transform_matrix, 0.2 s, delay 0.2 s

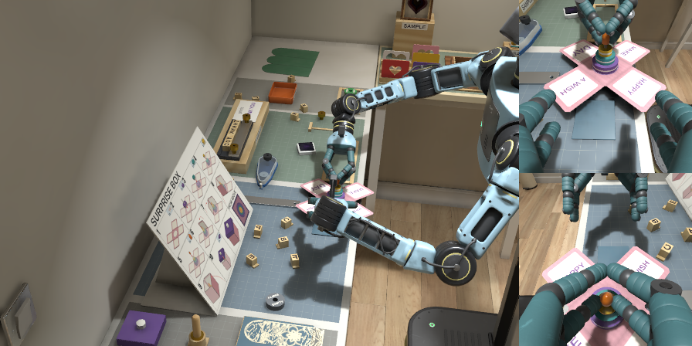R 491 -7 100, 0 82 -57, 100 -1 0, 0, tips 19 -5 130, 19 8 131, -19 13 131, -19 -11 131. L 491 134 95, 0 -82 -57, -100 0 0, 96, tips 19 56 131, 19 -56 131, -19 -56 131, -19 56 131. Base. Camera 423 1580 1208, 15 -81 -57, -98 -18 0
right matrix: 0.004 1.000 0.005 0.491 0.572 -0.006 0.820 -0.007 0.820 0.000 -0.572 0.100; gripper: 0.000; thumb: 0.019 -0.005 0.130; index: 0.019 0.008 0.131; middle: -0.019 0.013 0.131; ring: -0.019 -0.011 0.131
left matrix: 0.002 -1.000 -0.002 0.491 -0.569 0.000 -0.823 0.134 0.823 0.003 -0.569 0.095; gripper: 0.096; thumb: 0.019 0.056 0.131; index: 0.019 -0.056 0.131; middle: -0.019 -0.056 0.131; ring: -0.019 0.056 0.131
base: 0.000 0.000 0.000

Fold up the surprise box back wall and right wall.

right matrix: 0.008 1.000 0.006 0.491 0.539 -0.009 0.842 -0.011 0.842 -0.004 -0.539 0.095; thumb: 0.019 -0.003 0.130; index: 0.019 0.004 0.129; middle: -0.019 0.009 0.129; ring: -0.019 -0.006 0.129
left matrix: 0.003 -1.000 0.002 0.492 -0.571 -0.003 -0.821 0.131 0.821 0.001 -0.571 0.088
